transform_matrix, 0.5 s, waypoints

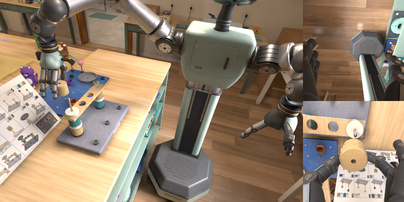R 491 -572 1160, 1 0 -100, 98 21 1, 43, tips 0 -31 145, 23 78 145, 0 30 146, -23 78 145. L 415 250 1093, 0 0 -100, 0 -100 0, 126, tips 0 76 145, 23 -74 147, 0 -74 147, -23 -74 147. Base. Camera 980 -33 1611, -75 -22 -63, -33 94 7
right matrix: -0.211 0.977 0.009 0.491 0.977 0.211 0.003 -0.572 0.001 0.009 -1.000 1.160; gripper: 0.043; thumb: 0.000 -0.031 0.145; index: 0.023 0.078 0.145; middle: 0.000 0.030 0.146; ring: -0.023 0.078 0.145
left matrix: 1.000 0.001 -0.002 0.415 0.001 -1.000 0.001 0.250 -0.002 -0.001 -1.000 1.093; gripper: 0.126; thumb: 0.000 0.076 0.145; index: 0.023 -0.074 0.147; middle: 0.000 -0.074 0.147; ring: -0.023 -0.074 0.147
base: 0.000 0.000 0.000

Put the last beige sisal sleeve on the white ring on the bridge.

right matrix: -0.213 0.977 0.009 0.493 0.977 0.213 0.003 -0.544 0.001 0.010 -1.000 1.149; gripper: 0.029; thumb: 0.000 -0.020 0.143; middle: 0.000 0.013 0.142; ring: -0.023 0.079 0.145
left matrix: 1.000 0.001 -0.002 0.415 0.001 -1.000 0.000 0.251 -0.002 0.000 -1.000 1.092
